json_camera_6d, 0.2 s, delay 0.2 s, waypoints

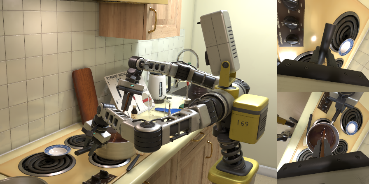R -61 72 1464, -26 97 2, -93 -25 -26, 9. L -209 244 1350, -40 82 41, -75 -55 36, 23. Base. Camera 673, 4 -97 -25
{"right": {"position": [-0.061, 0.072, 1.464], "rotation": [0.244, 0.085, -0.966, -0.935, -0.245, -0.258], "gripper": 0.009}, "left": {"position": [-0.209, 0.244, 1.350], "rotation": [-0.519, 0.164, -0.839, -0.753, -0.551, 0.359], "gripper": 0.023}, "base": [0.000, 0.000, 0.000]}

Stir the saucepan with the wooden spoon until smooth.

{"right": {"position": [-0.073, 0.065, 1.493], "rotation": [0.245, 0.067, -0.967, -0.942, -0.218, -0.254], "gripper": 0.000}, "left": {"position": [-0.209, 0.244, 1.350], "rotation": [-0.505, 0.177, -0.845, -0.762, -0.551, 0.340], "gripper": 0.017}, "base": [0.000, 0.000, 0.000]}
